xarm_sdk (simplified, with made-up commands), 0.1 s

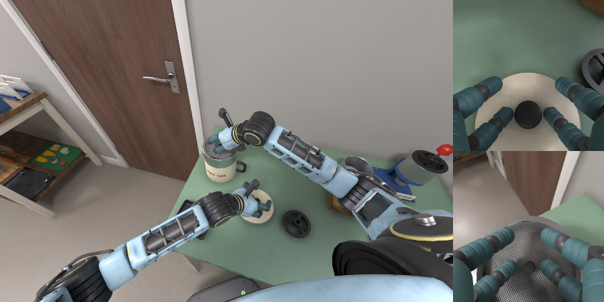R 558 -143 173, 63 31 -71, 44 -90 -1, 24, tips 19 -21 130, 19 20 130, -19 20 130, -19 -20 130. L 353 -221 58, 22 -72 -66, -96 -29 1, 50, tips 19 33 131, 19 -33 131, -19 -24 133, -19 24 134. Base. Head -19 49. Camera 127 -27 635, 62 -21 -76, -32 -95 0
right.set_servo_cartesian([557.8, -142.6, 173.3, -179.5, -44.9, 25.5])
right.set_gripper_position(184)
right.move_thumb(18.6, -20.7, 130.1)
right.move_index(18.6, 19.7, 129.9)
right.move_middle(-18.6, 19.7, 129.9)
right.move_ring(-18.6, -19.7, 129.9)
left.set_servo_cartesian([352.8, -220.8, 58.3, 179.5, -49.1, -72.5])
left.set_gripper_position(383)
left.move_thumb(18.6, 33.4, 131.0)
left.move_index(18.6, -33.1, 131.0)
left.move_middle(-18.6, -23.9, 133.2)
left.move_ring(-18.6, 24.3, 133.8)
base.move(0.0, 0.0, 0.0)
head.move(-18.9, 49.2)

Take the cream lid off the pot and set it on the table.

right.set_servo_cartesian([557.5, -143.3, 165.2, -179.5, -45.0, 25.5])
right.set_gripper_position(0)
right.move_thumb(18.6, -10.3, 126.5)
right.move_index(18.6, 4.7, 124.2)
right.move_middle(-18.6, 4.7, 124.2)
right.move_ring(-18.6, -4.7, 124.2)
left.set_servo_cartesian([352.9, -220.9, 84.4, 179.5, -49.1, -72.6])
left.set_gripper_position(337)
left.move_thumb(18.6, 29.7, 131.0)
left.move_index(18.6, -31.1, 131.0)
left.move_middle(-18.6, -31.3, 131.7)
left.move_ring(-18.6, 31.7, 132.3)
base.move(0.0, 0.1, 0.0)
